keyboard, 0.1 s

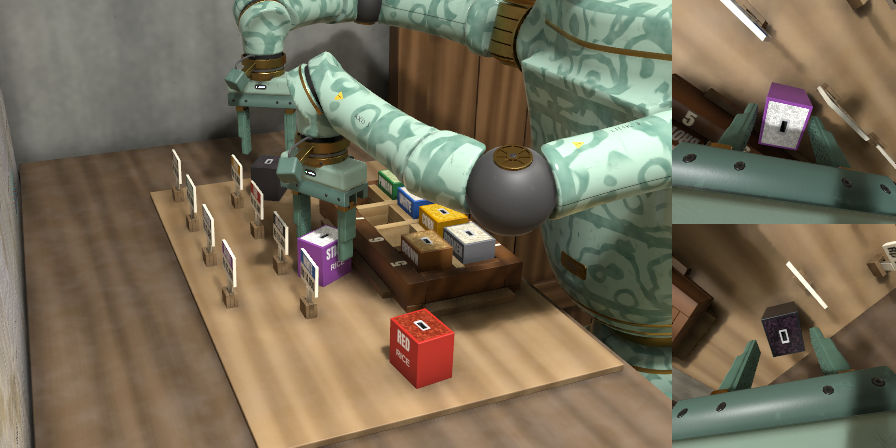R -115 449 1262, 0 100 0, -98 0 20, 62. L -20 483 980, 0 100 0, -76 0 65, 63. Base. Camera 541, 0 42 91, 100 1 0

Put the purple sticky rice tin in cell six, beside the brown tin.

L> x40
